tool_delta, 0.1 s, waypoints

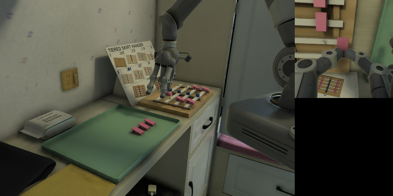R 93 306 982, -1 100 -1, -51 -1 -86, 1, tips 0 -13 176, 30 95 176, 0 11 178, -30 107 171. Base. Camera 418, 1 34 94, 100 -2 0

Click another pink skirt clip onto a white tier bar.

R499462508502500499499t500508497i500500500m500488495r500500500 B500500500
